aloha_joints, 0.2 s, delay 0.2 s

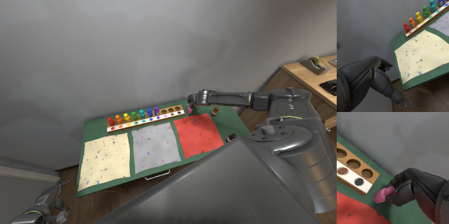R joints 32 69 -66 99 25 -44 73, 479 -393 874, 0 0 -100, 96 -29 0, 16, tips 12 23 105, 21 51 106, 5 52 105, -8 33 52, -17 33 47. L joints -47 44 13 142 21 -58 31, 300 301 938, 0 0 -100, -100 0 0, 81, tips 13 10 103, 18 -89 104, 3 -90 105, -11 -90 102, -24 -88 86. Torso joints 841. Base. Head -28 55. Camera 115 -34 1500, 51 -27 -82, -47 -88 0
[-0.812, 0.766, 0.228, 2.475, 0.363, -1.018, 0.548, 1.00, 0.013, 0.010, 0.103, 0.018, -0.089, 0.104, 0.003, -0.090, 0.105, -0.011, -0.090, 0.102, -0.024, -0.088, 0.086, 0.558, 1.204, -1.146, 1.726, 0.432, -0.774, 1.273, 0.20, 0.012, 0.023, 0.105, 0.021, 0.051, 0.106, 0.005, 0.052, 0.105, -0.008, 0.033, 0.052, -0.017, 0.033, 0.047, 0.841, 0.000, 0.000, 0.000, -0.490, 0.958]

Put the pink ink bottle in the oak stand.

[-0.813, 0.766, 0.228, 2.475, 0.363, -1.018, 0.548, 1.00, 0.013, 0.010, 0.103, 0.018, -0.089, 0.104, 0.003, -0.090, 0.105, -0.011, -0.090, 0.102, -0.024, -0.088, 0.086, 0.568, 1.220, -1.142, 1.750, 0.450, -0.788, 1.265, 0.01, 0.014, 0.037, 0.101, 0.019, 0.044, 0.103, 0.005, 0.047, 0.103, -0.008, 0.033, 0.049, -0.017, 0.033, 0.045, 0.841, 0.000, 0.000, 0.000, -0.491, 0.958]
